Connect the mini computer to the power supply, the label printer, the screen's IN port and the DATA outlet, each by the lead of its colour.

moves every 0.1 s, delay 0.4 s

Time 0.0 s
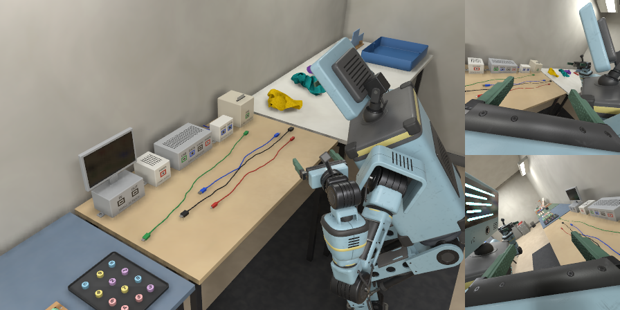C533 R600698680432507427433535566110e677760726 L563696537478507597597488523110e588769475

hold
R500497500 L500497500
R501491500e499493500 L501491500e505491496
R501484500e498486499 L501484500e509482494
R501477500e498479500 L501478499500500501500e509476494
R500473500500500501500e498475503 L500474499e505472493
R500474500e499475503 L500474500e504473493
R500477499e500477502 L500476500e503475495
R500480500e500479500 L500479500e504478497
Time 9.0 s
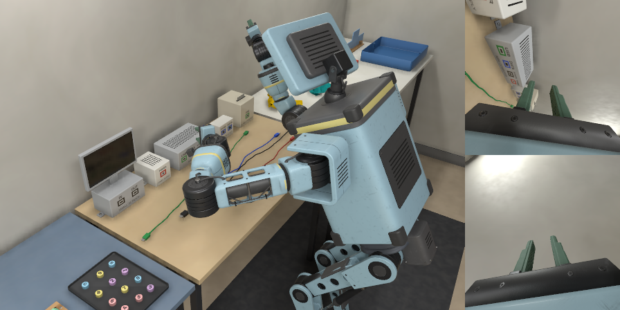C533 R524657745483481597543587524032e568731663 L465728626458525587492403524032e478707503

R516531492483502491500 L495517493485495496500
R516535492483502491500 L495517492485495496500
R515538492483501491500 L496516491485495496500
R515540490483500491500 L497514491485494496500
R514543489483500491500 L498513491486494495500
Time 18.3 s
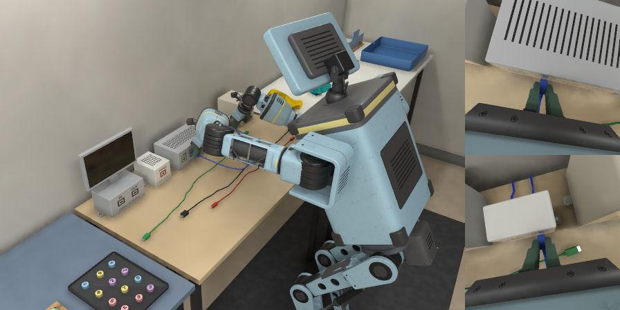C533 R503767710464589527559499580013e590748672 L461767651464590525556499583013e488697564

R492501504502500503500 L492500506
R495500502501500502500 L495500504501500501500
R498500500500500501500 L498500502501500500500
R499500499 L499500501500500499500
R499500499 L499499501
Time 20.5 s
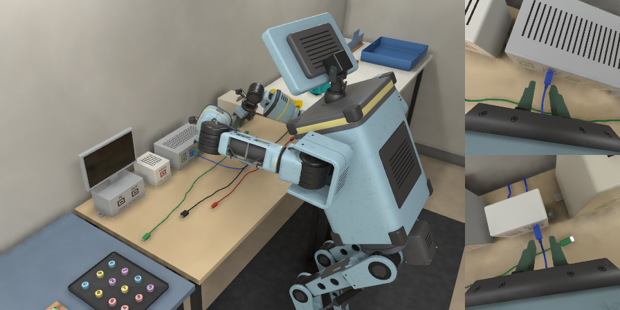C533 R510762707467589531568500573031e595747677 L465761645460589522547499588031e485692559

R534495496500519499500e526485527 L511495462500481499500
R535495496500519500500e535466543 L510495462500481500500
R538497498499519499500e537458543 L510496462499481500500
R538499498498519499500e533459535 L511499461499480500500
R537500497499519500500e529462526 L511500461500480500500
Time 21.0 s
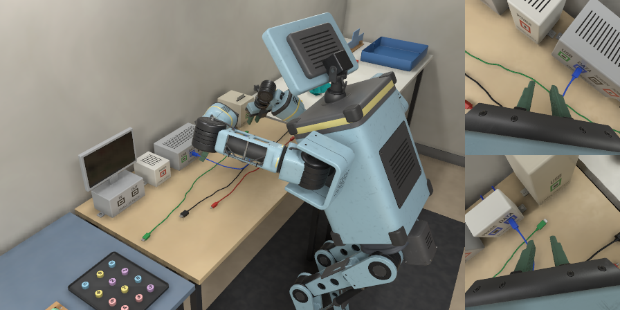C533 R528756705479589540589500546031e602751678 L471755625455589506513500599031e482684550

R538502497499519500500e527467520 L510501460500481499500
R538502497499519499500e525469516 L510501461499481499500
R537504497499519499500e522475511 L511504461499481500500
R536505498499519500500e523479508 L510506462499481500500
R534510497499519500500e522488505 L510511463499481499500
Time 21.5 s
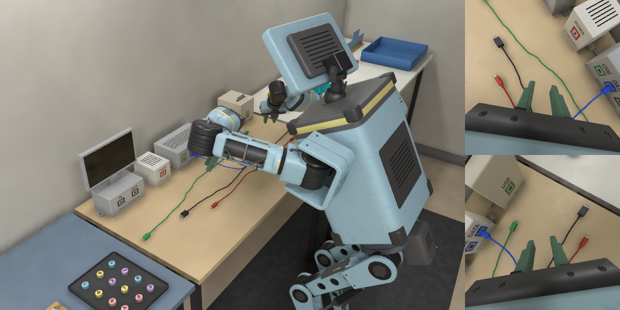C533 R547754703494589546599500512031e620732696 L477754605456589491478499598031e479682540

R531513497499518499500e518494502 L509513467500482500500
R522515498499513499500e512497500 L506514477500487500500
R511513499500508500500e507498500 L503513488500492500500
R504509500500504500500 L501509496
hold
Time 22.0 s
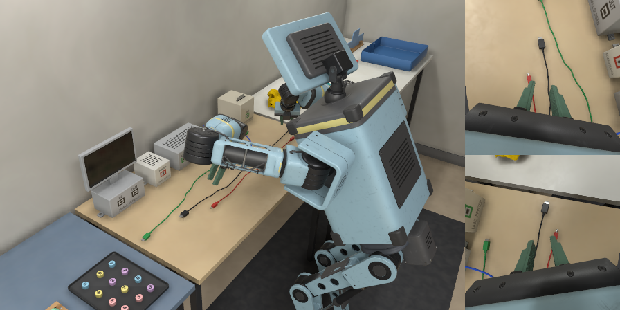C533 R567757702510589544597501477031e633720702 L482757584463590475446501584031e477684530

hold
hold
hold
R499503501500503500500 L500503501500497500500
R499508502500506500500e496499501 L499508501500494500500
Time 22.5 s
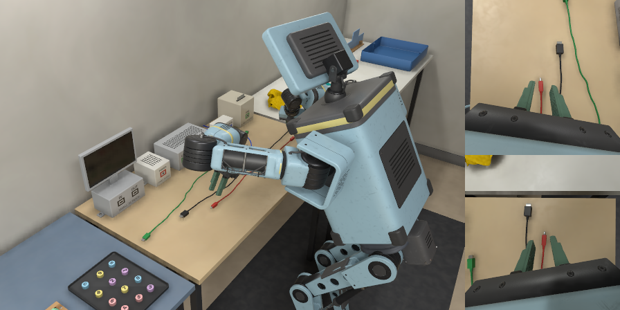C533 R573762701516589542593500463031e636719702 L484762578466589471435500576031e476687527

R500514502500511500500e493498501 L499515501500490500500
R500517501500514500500e492498501 L500520500500487500500
R500520500500514500500e491499500 L500522500500486500500
R500520500500513500500e492500500 L501523500500488500500
R501517500500508500500e495500500 L501518500500493500500
R501514500e497500500 L500514499
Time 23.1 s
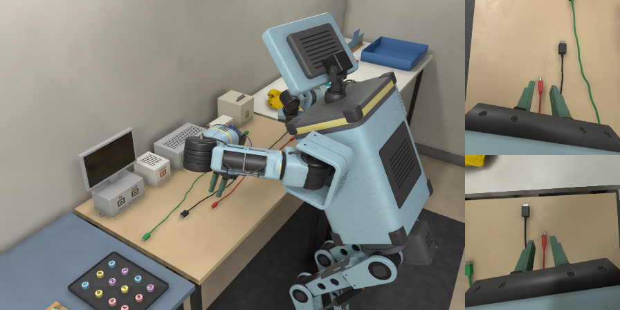C533 R573766702520589540589500455031e635719702 L484765578469589468428500570031e476689529

R500509499e499499500 L500509500
R500506500 L500506500
hold
R500501500
R500500500500500500469 L500501500500500500469
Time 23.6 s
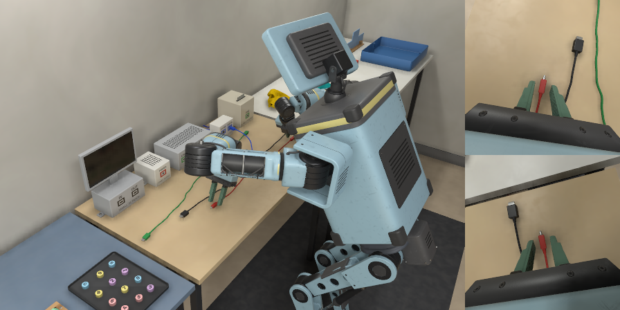C533 R573775702527589536580500440031e631719702 L484775578475589463418501557031e476696532

hold
hold
hold
hold
hold
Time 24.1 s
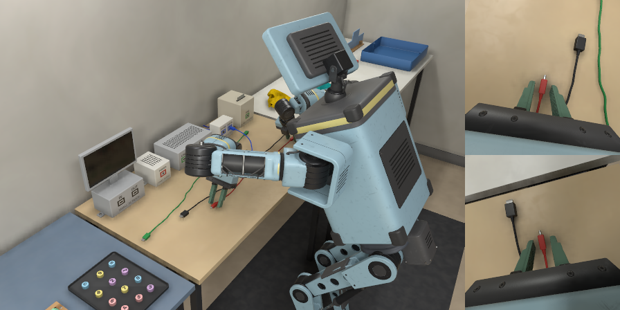C533 R573777702527589536580500440030e631719702 L484777578475589463418500557025e476696532

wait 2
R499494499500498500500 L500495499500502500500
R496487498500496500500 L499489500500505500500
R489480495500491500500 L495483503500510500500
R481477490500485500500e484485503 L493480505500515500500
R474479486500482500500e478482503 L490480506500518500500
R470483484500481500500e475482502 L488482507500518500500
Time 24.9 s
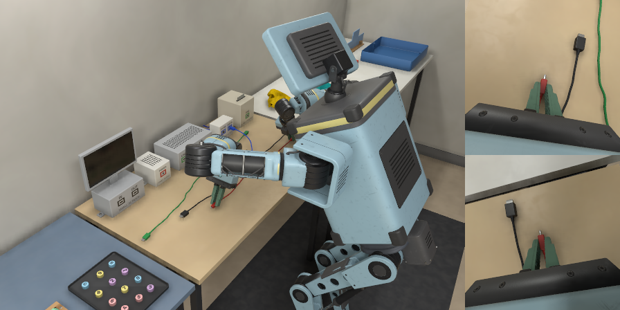C533 R573776701527589536581500441011e631719702 L484776578474589463418500558011e476696532

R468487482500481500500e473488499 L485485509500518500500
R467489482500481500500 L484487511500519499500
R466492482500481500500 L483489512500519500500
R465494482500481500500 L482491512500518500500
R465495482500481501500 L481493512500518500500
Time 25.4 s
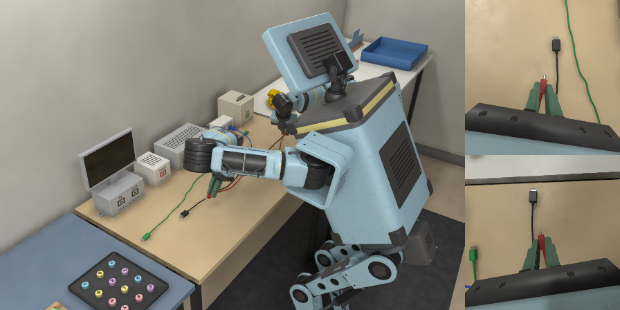C533 R564766697518589541592500461012e623712704 L481767580466589470434500575012e476689529

R465496481500481501500 L481495513500519500500e500492495
R464498481500481500500e474497492 L481497513500519500500
R464498482500481500500e475496491 L481498513500518500500
R464498482500480501500e478496491 L481499513500518500500
R465501482499480500500 L482502514500519500500
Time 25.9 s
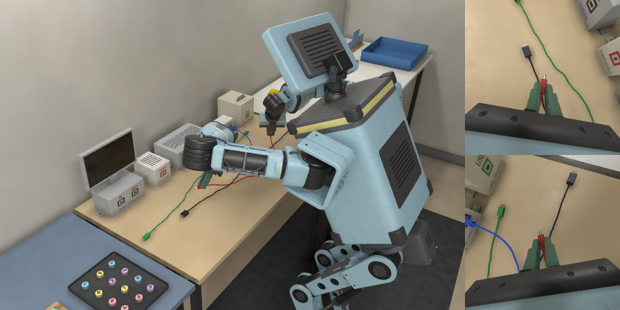C533 R544761687501589545600500499011e608710701 L470761587458590485466500594011e476685525

R464501483499481500500 L482502514500519500500
R463502483500481501500 L482503513500519500500
R463503483500481501500 L482504513500518500500
R463504484500481501500e482505488 L482505513500518500500
R463505486500481501500e482506487 L483505514500519500500
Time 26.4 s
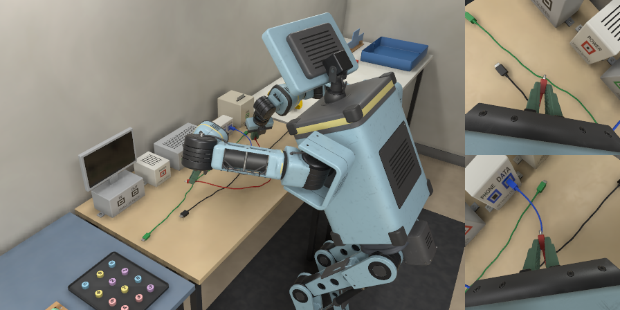C533 R524760677485589542594500534011e596709696 L460760594455589500501500600011e476684523

R463508488500481501500 L484507514500519500500
R464509492500481500500 L484508514501519500500
R467511495500483500500 L485509513501517500500
R476510499500489501500 L487508510500512500500
R485508502500494501500 L491507508500507500500
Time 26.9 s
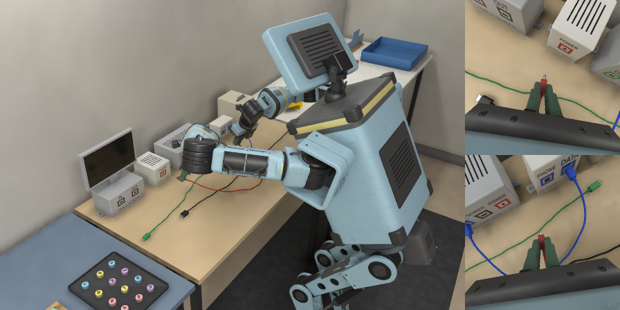C533 R506762669472589535579500562011e585710690 L451762600457589513531501595011e476686521

R494504503 L495504504500503500500
hold
hold
R500500500
R499500501 L500500500
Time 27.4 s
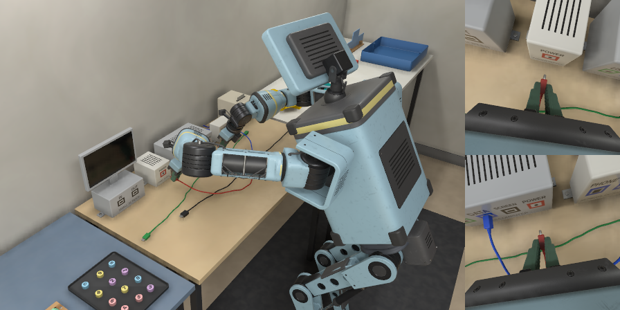C533 R489767667463589526558500581011e578712684 L443767607463589525557500582011e475690523

R495500504500501499500 L497499503
R491499508500502499500 L494499506
R486498511500502500500 L492499508501499499500
R484499512500502500500 L491500508
R486499511 L491500507
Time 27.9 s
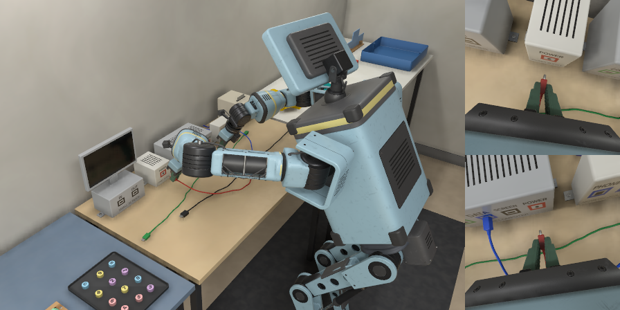C533 R489768668463589526558500582011e578712684 L442767607463589526558500582011e475690523

R488500509 L492500506
R490500508 L492499506
R491500506 L492499506
R492500506501500501500 L492500506500500501500
R491500506 L491500506501500502500
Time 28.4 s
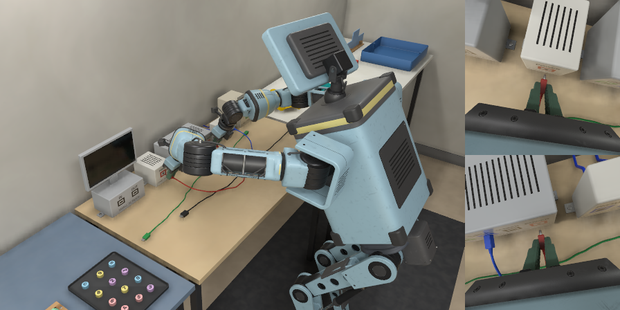C533 R482767673465590527560500580011e574712681 L438767611464590526557499582011e476691527

R490500507 L489500508
R489500508 L488500509
R490501507501500502500 L488500508
R489501508502500504500 L490500508502500502500e501498504
R489501508503500505500 L489500508503500503500
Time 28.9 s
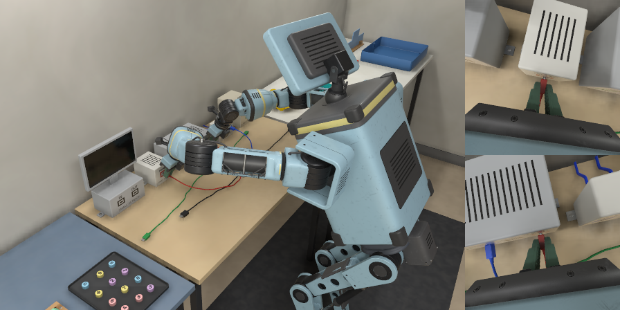C533 R478767676465590527560499580011e571712678 L435767613464590526557499582011e476693530

R489501508503500506500 L490500507504500504500
R492501505501500504500 L493500505503500503500
R496500503500500502500 L496500503501500501500
R498500502500500501500 L499499501500500500500
R500500500500500500500 L500499500500500500500
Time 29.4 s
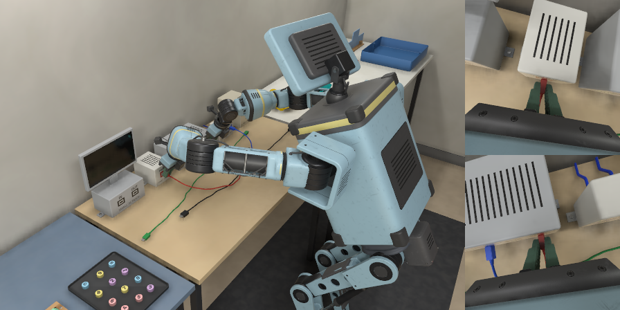C533 R478767676465590527560499580011e570712677 L434767614464590526557500582011e476693532

L500499500
hold
hold
R500500500500500500515 L500499500500500500515
hold
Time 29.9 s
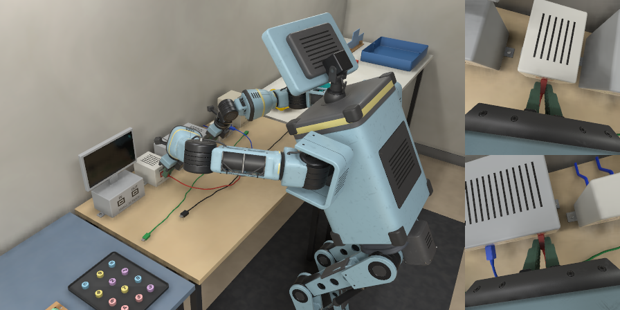C533 R478767676465590527560500580011e571712678 L434767614463589526557499582011e476692531

R500500500
hold
R501499499 L502498498
R504495499 L504493495500499500500
R508489500500503500500 L504488488500494500500
R513485502500508500500 L504484478500488500500
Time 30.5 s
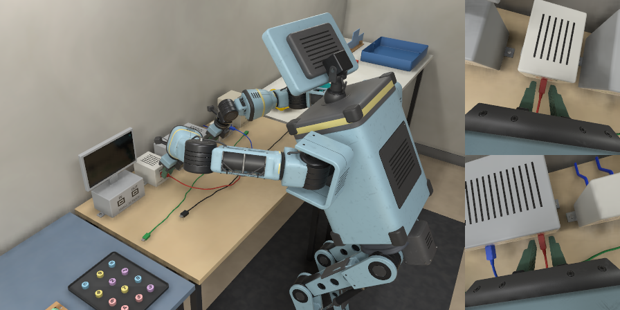C533 R478767676465590527560500580026e571712678 L435766614463589526557499582026e476692530

R518484507500512500528e508489510 L502484470500483500508
R521484511501515500500 L500485466500481500500
R521487515501516500500 L498488465500481500500
R521490517500516500500 L497491465500481500500e501491480
R521491520500516500500e506497507 L495493464499481501500e502491482
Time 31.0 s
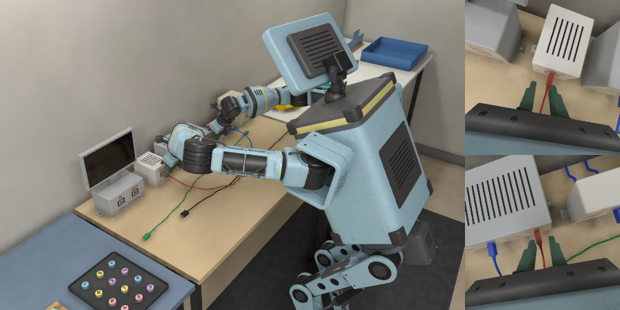C533 R482762676467590530566500575026e573710680 L437761607461589521547499588026e476689526

R521493520501515500500e511496510 L495494464499481501500
R521496520501515500500 L495495463499481500500
R521495521500516500500 L494496463500481500500
R520495521500516500500 L493496464500481500500e503496484
R520498522501516499500 L494498463499481500500
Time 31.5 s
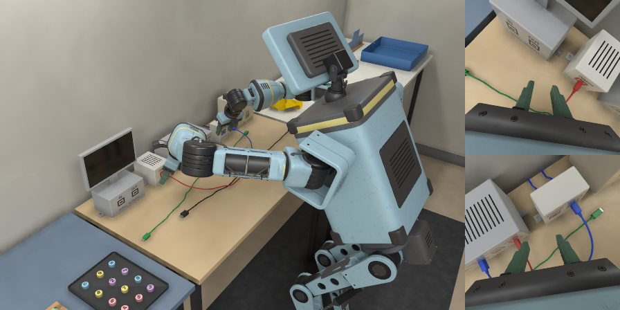C533 R493756685476589539585500553054e579706686 L435755588455589506513500599034e476683514

R520499522501515500500 L494499464499481501500
R520500522500515500500 L494500463500480501500
R519502521500515500500 L494501464500480500500
R519503521501516500500 L493502464500481500500
R519504522501516500500 L493504464499481500500
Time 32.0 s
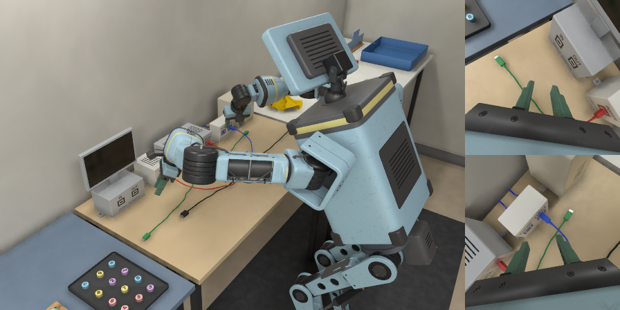C533 R505754696488589545597499526054e584705690 L432754568456589490478500597034e478682505

R519506522500516500500 L494505464499481500500e503500490
R516509520500515500500 L494508466500481501500e502503491
R515513517501514500500 L494511468500482501500e502506491
R511514512501511499500 L496514474499485500500
R506512507500507499500 L497513484499490500500
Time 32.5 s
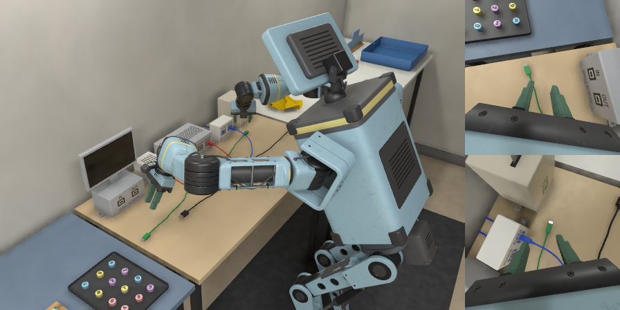C533 R515755708501588547600500497054e589706693 L429755549462589474444500583034e479685496

R502507503500503500500 L499510494500495500500
R501504501
L500501500
hold
hold
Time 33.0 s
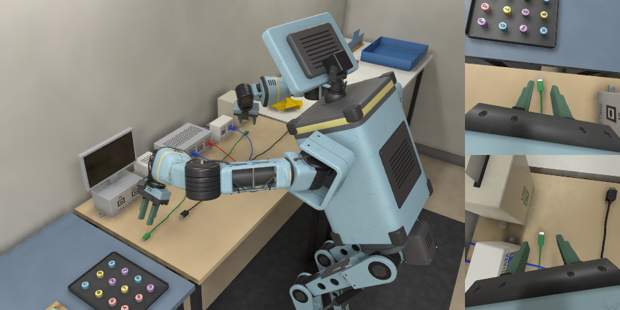C533 R521761714511588546597499478054e591709694 L426761535470588464425501566034e480687493

R499504500500503500503 L499503501500497500500
R499508501500506500500 L499508501500494500500
R500514501500511500500 L499515501500490501500
R501518501500514501500 L500520500500487501500
R501521500500514501500 L500522499500486500500
R501521499500512500500e489507491 L500521499500488500500
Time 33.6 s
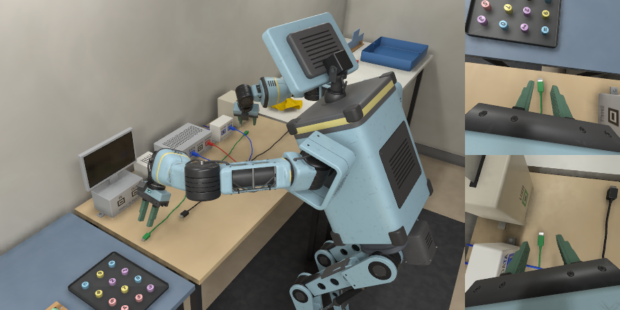C533 R521762714511588546597500477054e591710693 L426762535470589465424500565034e480688493

R500518499500508500500 L501518500
R500514500 L501514500
R500509500 L500509500
R500505500 L500505500500500500500
hold
